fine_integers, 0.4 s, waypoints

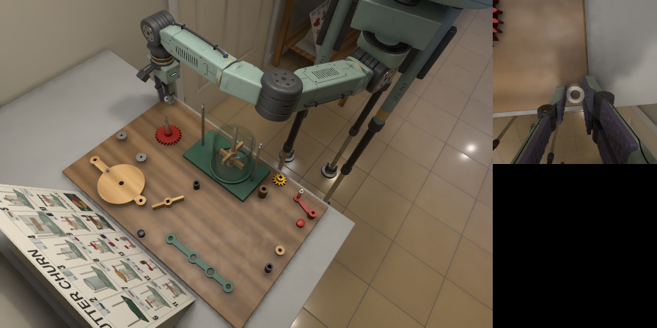R 439 -553 33, 0 0 -100, -39 -92 0, 20. Base. Camera 1068 -128 807, -54 -11 -84, -36 93 11
43861,-55276,3298,30770,-6192,78,2023,0,0,0

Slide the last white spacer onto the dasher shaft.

44120,-54662,4698,30762,-6188,74,1057,0,0,0
